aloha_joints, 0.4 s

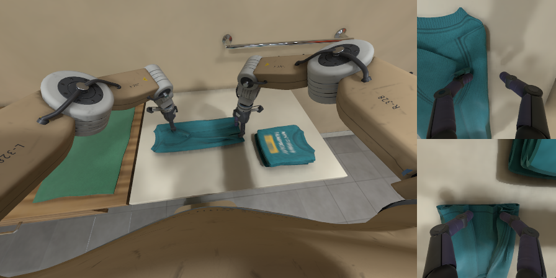R joints 89 8 -121 56 -63 16 -38, 478 -203 824, -2 0 -100, -100 -1 2, 50, tips 0 -33 146, 0 33 147. L joints 86 -11 -129 35 -53 14 -32, 559 108 834, 27 0 -96, 96 0 27, 50, tips 0 33 146, 0 -34 147. Torso joints 524. Base. Head -7 57. Camera 91 -9 1379, 53 -6 -84, -12 -99 0
[1.502, -0.195, -2.253, 0.611, -0.917, 0.243, -0.556, 0.40, 0.000, 0.033, 0.146, 0.000, -0.034, 0.147, 1.552, 0.137, -2.116, 0.971, -1.096, 0.278, -0.669, 0.40, 0.000, -0.033, 0.146, 0.000, 0.033, 0.147, 0.524, 0.000, 0.000, 0.000, -0.122, 1.002]

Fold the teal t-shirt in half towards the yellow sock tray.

[1.493, -0.205, -2.264, 0.584, -0.900, 0.242, -0.560, 0.40, 0.000, 0.033, 0.146, 0.000, -0.033, 0.147, 1.549, 0.116, -2.130, 0.923, -1.090, 0.298, -0.687, 0.40, 0.000, -0.034, 0.146, 0.000, 0.033, 0.147, 0.524, 0.000, 0.000, 0.000, -0.122, 1.002]
